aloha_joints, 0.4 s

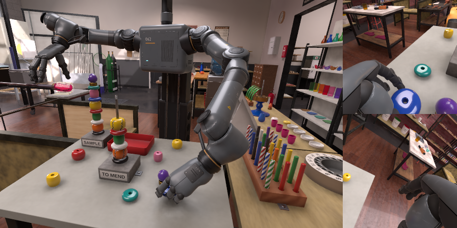R joints 49 87 -43 111 -109 63 -138, 552 -249 308, 0 0 -100, 100 0 0, 96, tips 17 -13 122, 29 106 123, 6 107 125, -18 107 121. L joints 50 54 -68 50 134 -46 -34, 628 319 37, -23 -44 -87, -93 35 7, 32, tips 15 -12 123, 26 -77 125, 6 -45 64, -14 -43 57. Torso joints 790. Camera 1005 491 401, -86 -40 -31, -43 90 3
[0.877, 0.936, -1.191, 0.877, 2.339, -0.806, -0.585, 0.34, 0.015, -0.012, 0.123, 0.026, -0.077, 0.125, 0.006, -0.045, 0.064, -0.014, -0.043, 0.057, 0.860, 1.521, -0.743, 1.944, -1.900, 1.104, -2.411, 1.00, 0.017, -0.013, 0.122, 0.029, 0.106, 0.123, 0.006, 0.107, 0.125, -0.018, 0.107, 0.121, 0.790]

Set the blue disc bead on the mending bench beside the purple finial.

[0.858, 0.841, -1.144, 0.731, 2.321, -0.839, -0.656, 0.18, 0.019, -0.032, 0.120, 0.024, -0.056, 0.120, 0.006, -0.044, 0.064, -0.013, -0.043, 0.057, 0.861, 1.519, -0.743, 1.943, -1.900, 1.105, -2.411, 1.00, 0.017, -0.013, 0.122, 0.029, 0.106, 0.124, 0.006, 0.107, 0.125, -0.018, 0.107, 0.121, 0.790]
